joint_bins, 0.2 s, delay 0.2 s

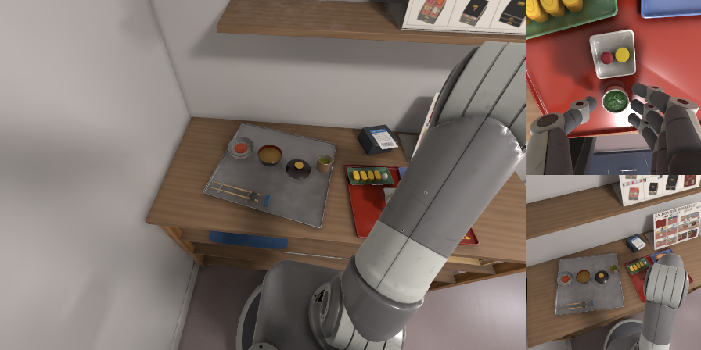R joints 9 29 -30 119 11 44 28, 447 -261 54, 1 0 -100, -5 -100 0, 58, tips 0 -41 175, 30 40 178, 0 40 178, -30 39 178. Torso joints 748. Base. Camera 11 170 766, 56 11 -82, 19 -98 0

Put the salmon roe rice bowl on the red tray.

128 127 128 128 127 129 128 98 128 128 128 128 128 128 128 128 128 128 128 128 128 128 128 128
